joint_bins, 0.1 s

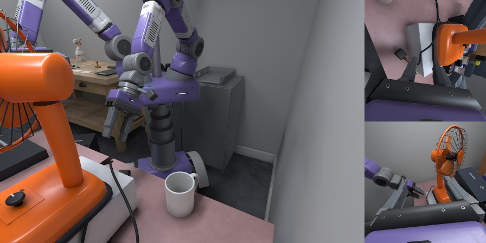R joints 64 12 6 122 78 79 27, 391 -365 380, 82 56 -7, 57 -82 5, 94. L joints -49 61 -17 95 160 2 90, 509 -212 189, 49 -41 -77, 36 -71 61, 41. Torso joints 219. Camera 1000 -153 463, -86 25 -45, 28 96 -1

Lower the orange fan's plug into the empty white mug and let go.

128 128 128 128 128 128 128 255 128 130 128 126 128 129 128 111 128
